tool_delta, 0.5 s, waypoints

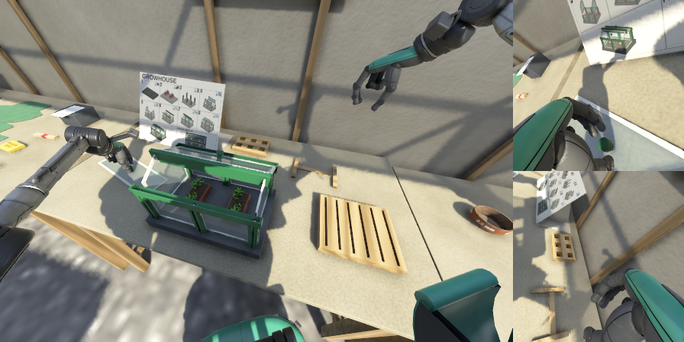R 310 181 471, 0 100 0, -56 0 83, 34, tips 14 22 124, 24 71 126, 6 71 125, -10 40 66, -22 39 60. L -484 463 493, 0 100 -1, 47 -1 -88, 34, tips 15 -22 125, 24 -71 125, 6 -71 125, -10 -40 66, -21 -39 60. Base. Head -14 37. Camera 495, 2 69 72, 100 -3 0

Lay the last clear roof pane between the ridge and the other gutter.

R500500500t500500500i500500500m500500500r500501499l500500500 L500500507500500500490t500493500i500504500m500505500r500500501l500500500 B500500500
